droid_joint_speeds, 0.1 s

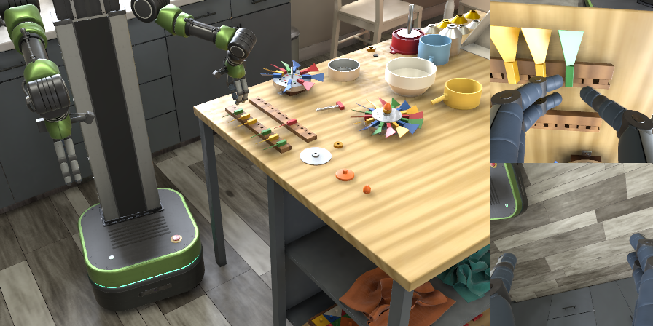R joints -4 55 20 3 -115 5, 659 -172 1046, 0 0 -100, 100 0 0, 126, tips 0 -75 146, 12 74 147, -12 74 147. L joints 45 -12 91 -23 -110 -38, 222 419 877, 2 1 -100, -99 -17 -3, 20, tips 0 19 145, 12 -18 147, -12 -18 147. Torso joints 837. Base. Camera 1911 -129 1810, -78 26 -56, 35 93 -6

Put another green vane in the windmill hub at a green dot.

[0.00, -0.01, 0.03, 0.00, -0.01, 0.00, 0.00, 0.000, 0.000, 0.000, 0.000, 0.000, 0.000, 0.000, 0.000, 0.000, -0.01, 0.02, -0.11, 0.01, 0.08, 0.09, 0.84, 0.000, 0.000, 0.000, 0.000, 0.000, 0.000, 0.000, 0.000, 0.000, 0.000, 0.000, 0.000, 0.00]
